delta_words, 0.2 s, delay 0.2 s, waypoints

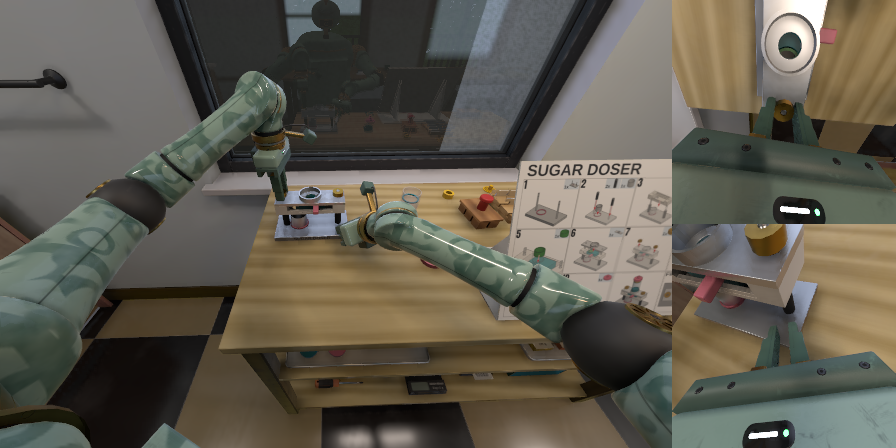R 19 406 438, -44 62 65, 84 2 54, 14. L -137 315 473, 3 100 -1, -8 0 -100, 25. Base. Camera 437, 0 67 75, 100 0 0

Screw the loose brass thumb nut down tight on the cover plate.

R down 4 tipaway 0 L left 1 away 1 ccw 14 open 7 B500500500
